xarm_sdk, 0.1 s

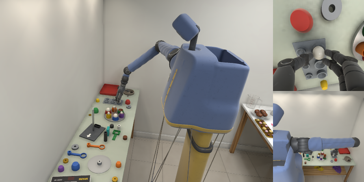R 536 -778 832, 22 5 -97, 27 96 11, 30, tips 0 -27 176, 15 27 178, -15 23 177. Base. Camera 406 1218 1979, -3 -89 -46, -100 -1 8
arm.set_servo_cartesian([535.7, -777.5, 832.1, 173.5, 11.5, 163.1])
arm.set_gripper_position(165)
arm.move_thumb(0.0, -27.2, 175.9)
arm.move_index(15.2, 26.7, 177.8)
arm.move_middle(-15.2, 23.1, 177.2)
base.move(0.0, 0.0, 0.0)

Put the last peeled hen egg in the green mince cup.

arm.set_servo_cartesian([535.8, -777.4, 842.3, 173.5, 11.5, 163.1])
arm.set_gripper_position(77)
arm.move_thumb(0.0, -25.3, 175.3)
arm.move_index(15.2, 23.2, 177.1)
arm.move_middle(-15.2, 21.9, 177.2)
